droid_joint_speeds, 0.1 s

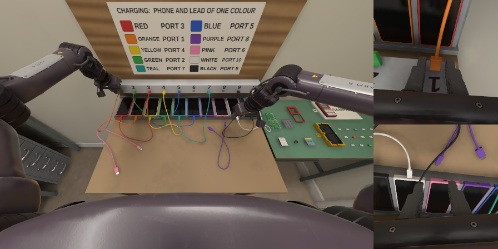R joints 107 60 -117 109 -59 -7 123, 528 -259 142, 33 8 -94, -24 97 0, 35. L joints 93 44 -102 53 -60 3 102, 699 397 151, 39 0 -92, 0 100 0, 27. Torso joints 738. Base. Head 0 55. Camera 128 0 638, 57 0 -82, 0 -100 0

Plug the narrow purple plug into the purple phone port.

[-0.49, -0.64, -0.08, -0.42, 0.20, -0.62, 1.30, 0.73, 0.21, 0.28, 0.08, 0.46, -0.23, -0.12, 0.11, 0.76, -0.010, 0.000, 0.000, 0.00, 0.00, 0.00]
